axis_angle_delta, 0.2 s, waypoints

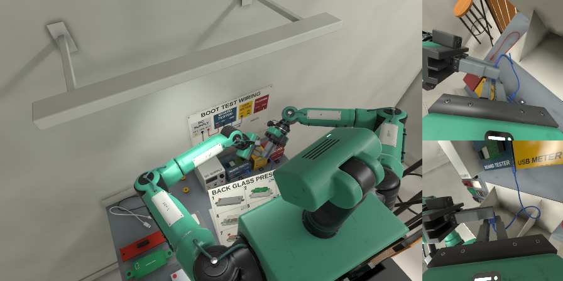R 460 -177 207, -34 77 -54, -19 -62 -76, 15. L 481 -165 199, -21 -63 -74, -44 74 -50, 7. Base. Camera -43 288 1108, 59 -24 -77, -43 -90 -5

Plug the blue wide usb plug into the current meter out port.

right position: 0.0 0.0 0.0; gripper: 0.0
left position: 0.0 -0.1 0.0; gripper: 3.2
base: 0.0 0.0 0.0
